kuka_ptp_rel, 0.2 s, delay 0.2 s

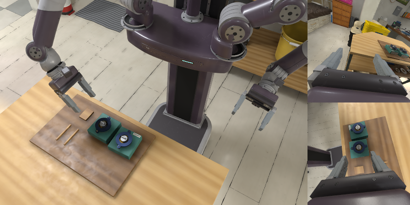R joints 21 18 51 76 43 56 43, 440 -197 154, 5 59 -81, 100 -8 0, 70. L joints 104 56 27 126 -104 -66 159, 227 341 120, 96 -17 -24, -14 -98 12, 94. Torso joints 733. Base. Camera 827 285 876, -54 -28 -79, -45 89 -1

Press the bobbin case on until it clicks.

END
